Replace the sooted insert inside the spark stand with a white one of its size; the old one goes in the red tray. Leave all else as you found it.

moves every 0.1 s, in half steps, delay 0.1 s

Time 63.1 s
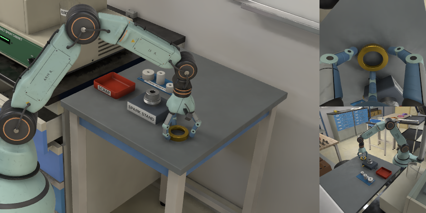C532 R533760623499600499404500528083t500450646i543524646m457524646e454663617

hold
R500498500
R500486500
R500470502
R497452506500504500500
R492438513500508500500
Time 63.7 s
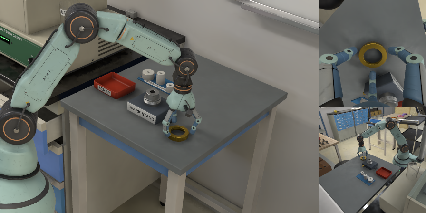C532 R533755624499600500404500529083t500451646i543524646m457524646e453662617

R480434533500510500500
R470436551500512500500
R459448566502514500500
R454462573502516500500
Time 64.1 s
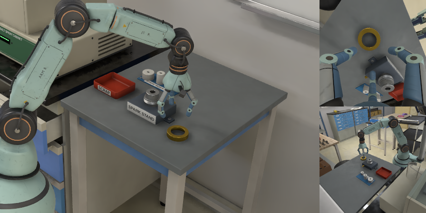C532 R528741632500600500407500537083t500450646i543524646m457524646e446659618

R451474578500516500500
R450486582500514500500
R453498579502514502500
R456508569502514502500
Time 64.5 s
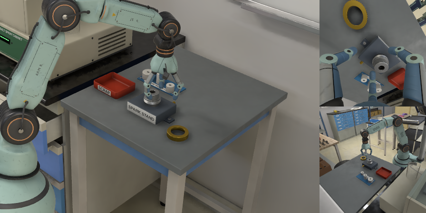C532 R519736647501600500411501546083t500451646i543524646m457524646e438655621

R468516551502512500500
R480522533500508500500
R489528516
R497528506502502500500
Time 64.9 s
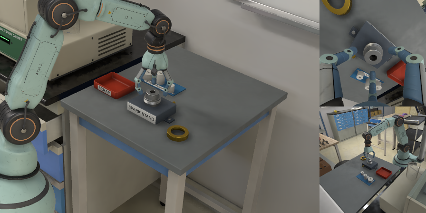C532 R511740659500600499416500554083t500451646i543524646m457524646e436655623

R500518500
hold
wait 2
Rt500505500i495498500m505498500
hold
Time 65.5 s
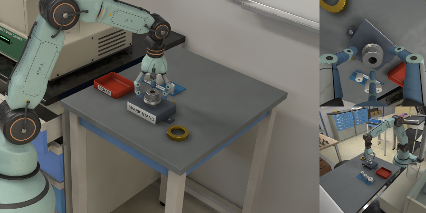C532 R511744660500600500416500555083t500451646i543524646m457524646e436655624

Rt500505500
Rt500505500i496497500m504497500
Rt500505500i496497500m504497500
Rt500505500i496497500m504497500
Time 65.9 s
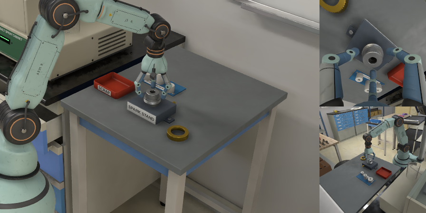C532 R511743660500600500416500555071t500457646i538522646m462522646e436655624

Rt500505500i496498500m504498500
Rt500505500i496498500m504498500
Rt500504500i496498500m504498500
Rt500504500i496498500m504498500
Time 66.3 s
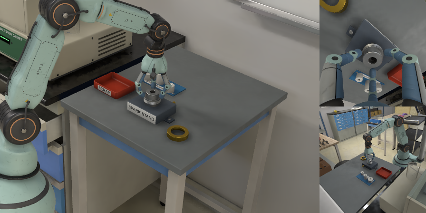C532 R511743660500600500416500555061t500462646i534519647m466519646e436655624

Rt500504500i496498500m504498500
Rt500504500i496498500m504498500
Rt500504500i496498500m504498500
Rt500504500i496498500m504498500
